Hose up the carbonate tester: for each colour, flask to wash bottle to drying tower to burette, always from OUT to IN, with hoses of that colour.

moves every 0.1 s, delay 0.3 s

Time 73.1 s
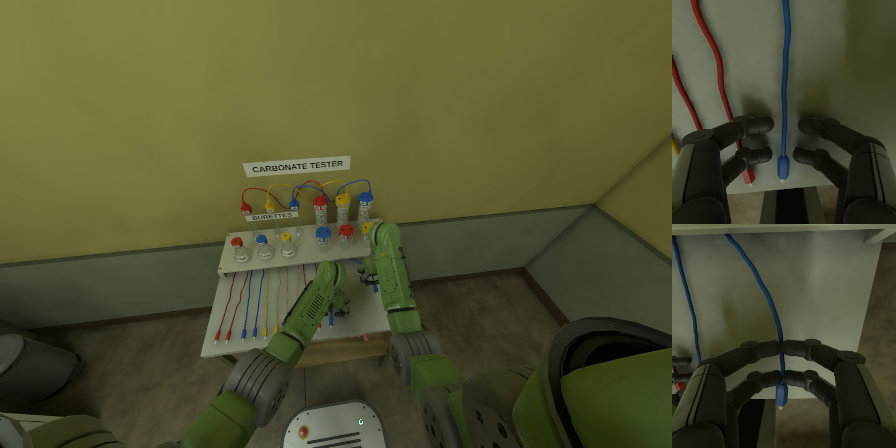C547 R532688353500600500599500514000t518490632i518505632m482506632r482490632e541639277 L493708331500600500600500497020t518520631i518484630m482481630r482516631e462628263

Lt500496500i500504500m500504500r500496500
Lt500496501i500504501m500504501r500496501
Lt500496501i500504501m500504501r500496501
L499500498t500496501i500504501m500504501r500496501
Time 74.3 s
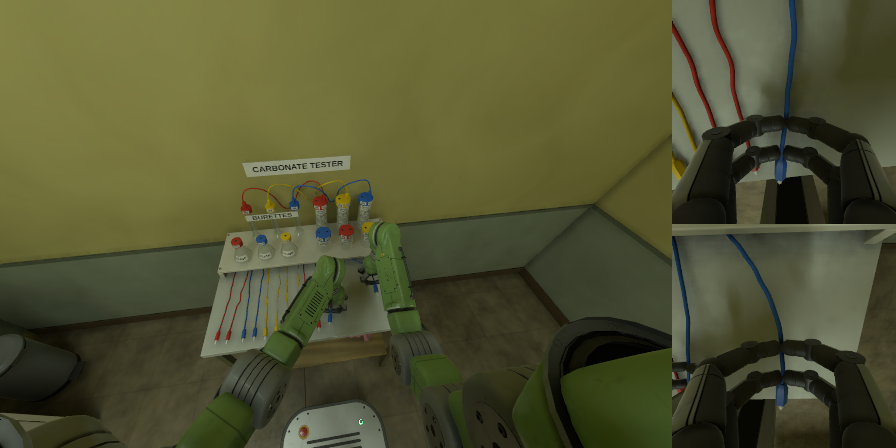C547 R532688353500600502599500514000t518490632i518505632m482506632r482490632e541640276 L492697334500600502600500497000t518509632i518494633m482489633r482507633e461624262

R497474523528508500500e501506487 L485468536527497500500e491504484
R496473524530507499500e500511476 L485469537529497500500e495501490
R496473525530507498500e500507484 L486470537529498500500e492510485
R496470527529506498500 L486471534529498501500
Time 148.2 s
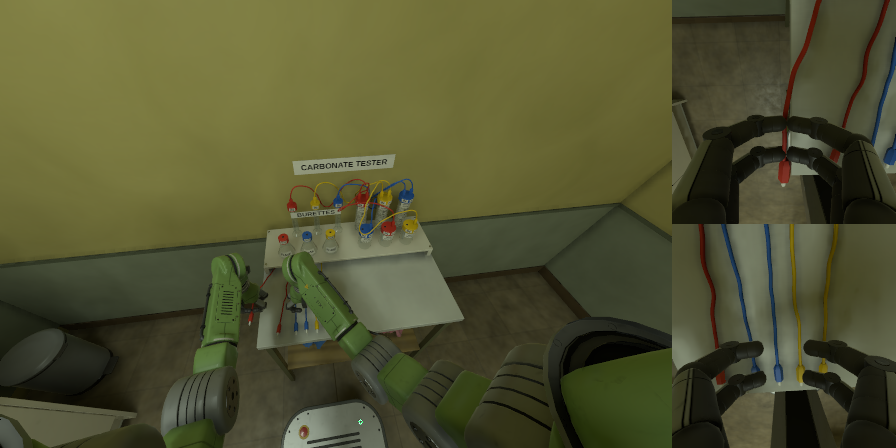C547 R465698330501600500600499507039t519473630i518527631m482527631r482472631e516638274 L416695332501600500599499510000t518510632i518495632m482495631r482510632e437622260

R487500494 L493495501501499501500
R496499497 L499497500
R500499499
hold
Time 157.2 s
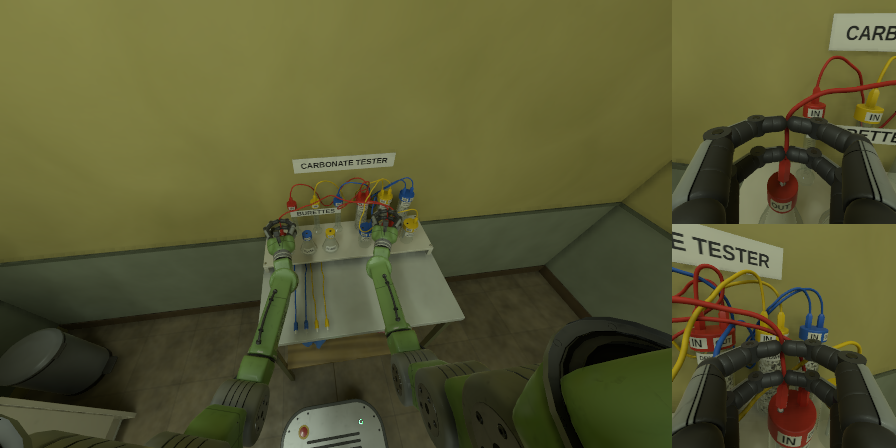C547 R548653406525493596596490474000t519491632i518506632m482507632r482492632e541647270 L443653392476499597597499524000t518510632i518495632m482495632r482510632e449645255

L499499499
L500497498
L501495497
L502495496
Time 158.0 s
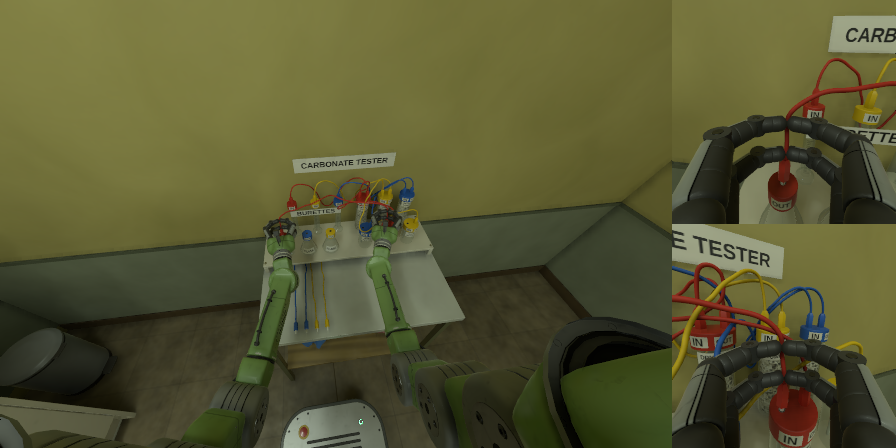C547 R548653406525493596596490474000t519491632i518506632m482507632r482492632e542647270 L444651391476500597597499524000t518510632i518495632m482495632r482510632e450644253

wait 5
L500500500
L500501501
L500503503
L500505504
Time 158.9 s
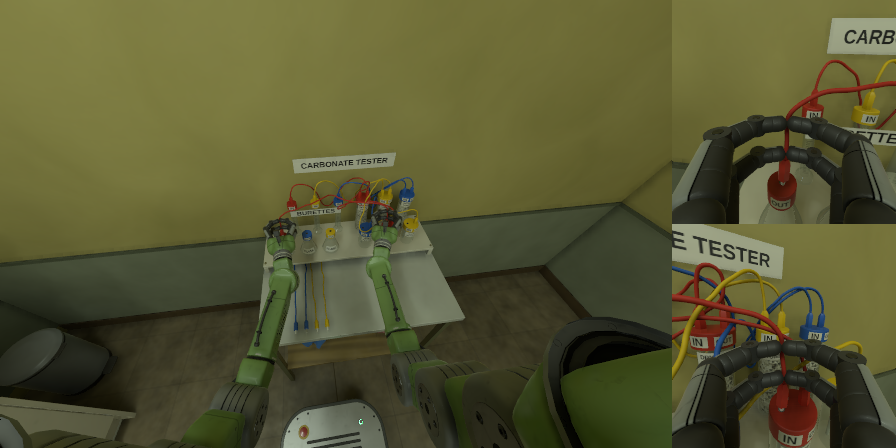C547 R548653406525493596596490474000t519491632i518506632m482507632r482492632e542647270 L444651391476500597597499524000t518510632i518495632m482495632r482510632e450644254

L500506503
L500506501
L500505498
L500505498500500500500
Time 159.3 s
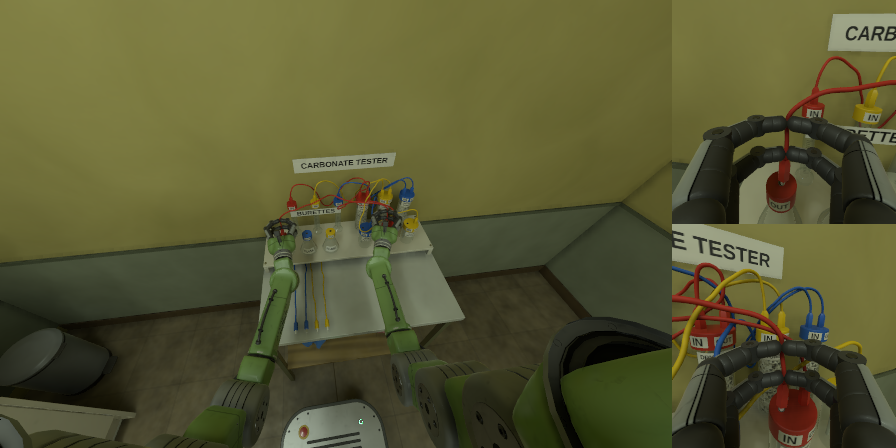C547 R548653406525493596596490474000t519491632i518506632m482507632r482492632e542647270 L444653392476500597597499524000t518510632i518495632m482495632r482510632e450644255

hold
hold
L499504499
hold
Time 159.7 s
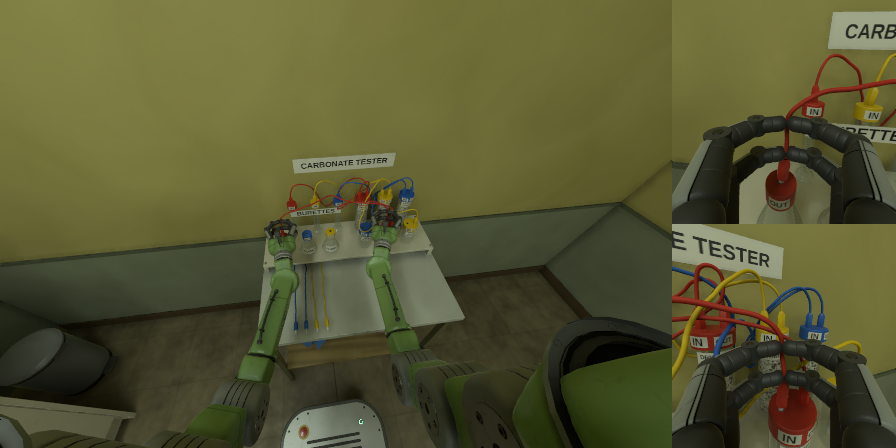C547 R548653406525493596596490474000t519491632i518506632m482507632r482492632e541647270 L444654392476499597597499524000t518510632i518495632m482495632r482510632e450645256

hold
R500512499t500508495i500487492m500487492r500514492 L499512498t500490494i500513491m500513492r500486492
R500520499t500513491i500480486m500480486r500521486 L499520498t500485489i500520484m500520485r500479485
R500525499t500517487i500475480m500475480r500526480 L498525498t500481486i500526479m500525480r500474480
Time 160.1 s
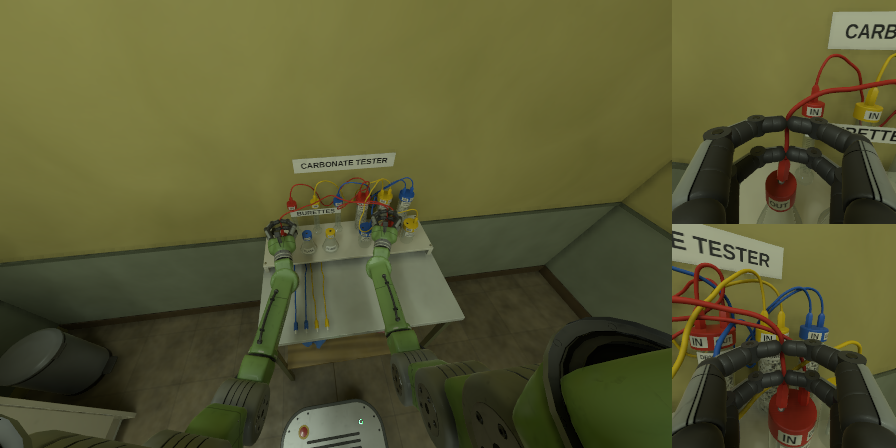C547 R548653406525493596596490474000t519491632i518506632m482507632r482492632e541647270 L444654392476499597597499523000t518510632i518495632m482495632r482510632e450645256

R500527499i500475479m500474479r500526479 L498528498i500526478m500525479r500474480
R500530500 L498531499
R500530502m500474480 L499534500
R500530502 L498534501
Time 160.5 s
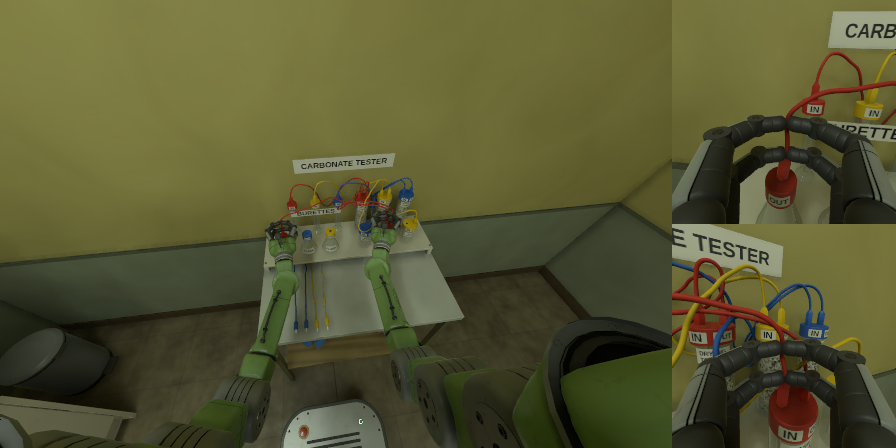C546 R548656408525491596596490474000t519492631i518505631m482507631r482493631e541646275 L444656394476497597597498524000t518510632i518495632m482496631r482510631e449645260

L498534501
L498534500
hold
L498533500
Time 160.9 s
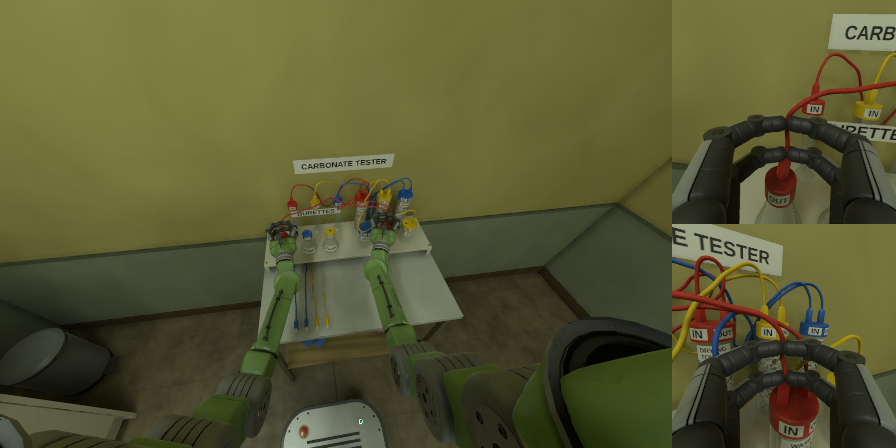C546 R548657410525490596596491474000t519492631i518505631m482507631r482493631e541646278 L444656396476496597597497523000t518510632i518495632m482496631r482510631e449645263

L498526500
L498519499
L498518500
L498519501m500524480
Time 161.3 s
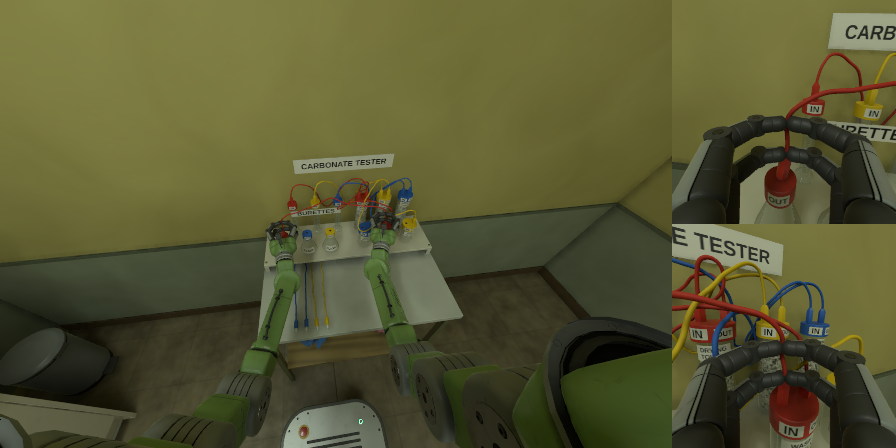C546 R548657411525490596596491474000t519492631i518505631m482507631r482493631e541646279 L444656396477497597597497523000t518510632i518495632m482496631r482510631e449645263

L498524501
L499528501
Ri500475480 L499532501
L499534500
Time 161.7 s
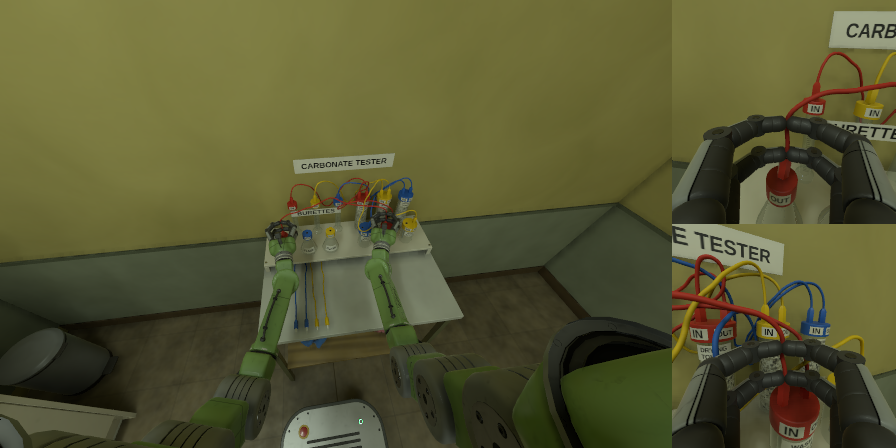C546 R548656410524491597596491475000t519492631i518505631m482507631r482493631e541646277 L443655396477497597597498523000t518510632i518495632m482496631r482510631e450645261

L498534500
hold
hold
hold
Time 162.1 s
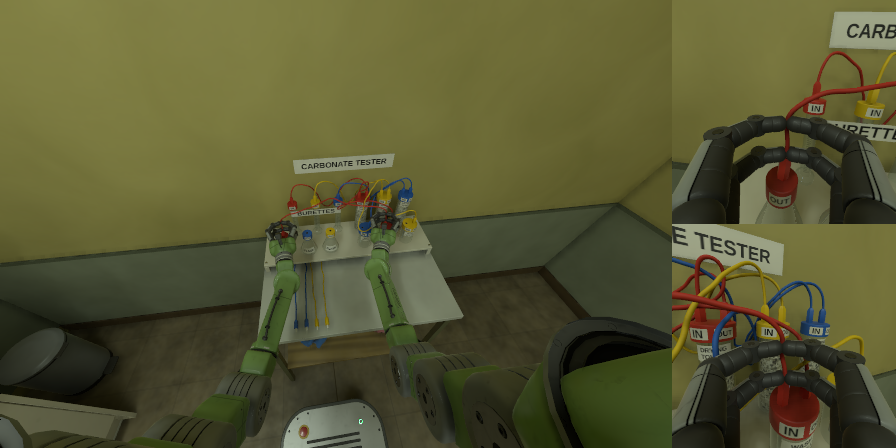C546 R548657410524490596596491475000t519492631i518505631m482507631r482493631e541646278 L443657396476496597597497524000t518510632i518495632m482495631r482510631e450645263

R500519500 L501519498
R500509500 L502509498
R500501500 L502501498
R500495499 L502495497
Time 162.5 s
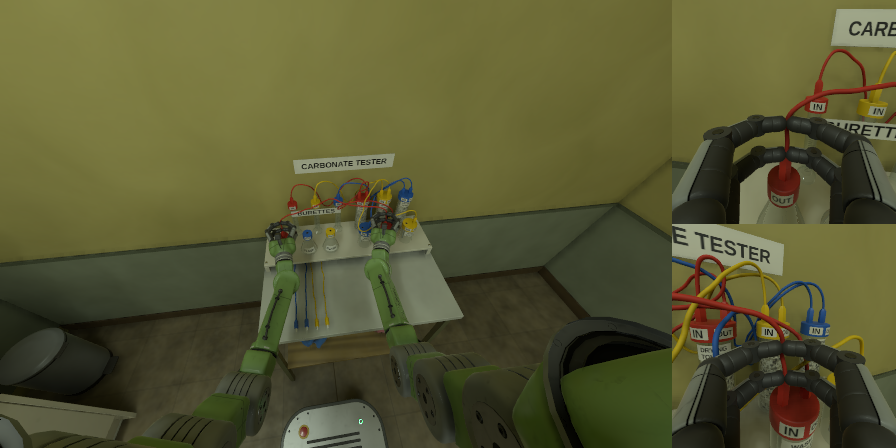C546 R548656410524491597596490475000t519492631i518505631m482507631r482493631e541646277 L443657396476497597597498524000t518510632i518495632m482495631r482510631e450645262

R500495498 L502495497
hold
Lt500483487i500524480m500523482r500477482
Lt500487491i500519486m500518488r500482488
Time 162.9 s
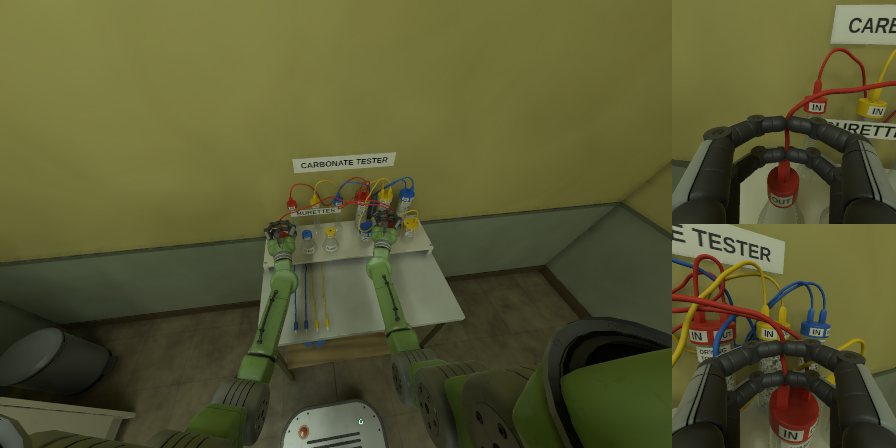C547 R548655406525494597596489475000t519492631i518505631m482507631r482493631e542647269 L443655392476500597597499524000t518510632i518495632m482495631r482509631e450645254

hold
Rt500513491i500479485m500479485r500521485 Lt500485490i500521484m500520486r500480486
R500498498t500510493i500483489m500483489r500517489 Lt500484488i500523482m500522483r500477483
Ri500484490m500484490r500516490 Lt500482486i500525479m500524481r500475481
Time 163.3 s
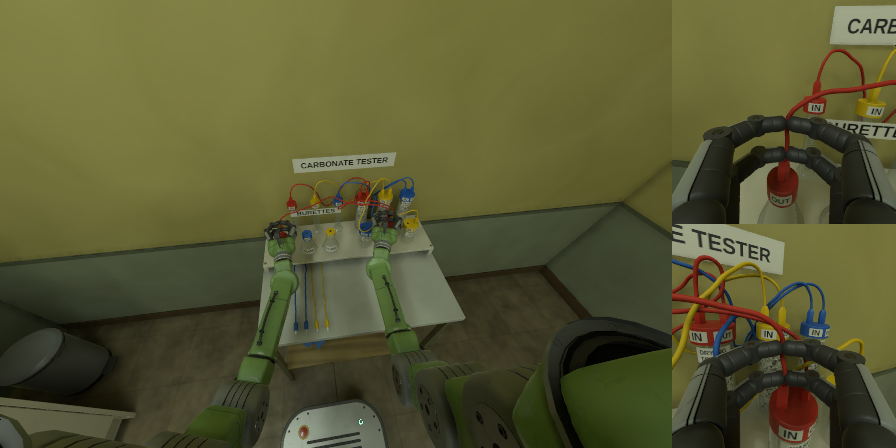C547 R548655405525493597596489474000t519492631i518505631m482507631r482493631e542647269 L444655391476500597597499524000t518510632i518495632m482495631r482509632e450645254

R500498498i500483489m500483489r500518489 Lt500481486i500526478m500525480r500474480
Rt500512491i500481486m500480486r500520486
Rt500514490i500478484m500478484r500522484
Rt500515489i500477482m500476482r500524482
R500498497t500512490i500480484m500480484r500521484 L500498497t500484488i500522481m500521483r500478483
R499498496t500501496i500496493m500495493r500506493 L501498496t500497494i500506492m500505493r500493492
R498498493t500487499i500515498m500513498r500487498 L502498492t500511498i500486498m500485499r500511498
R497499488t500482502i500522500m500520500r500481500 L503498488499500500500t500517501i500478499m500478500r500518499
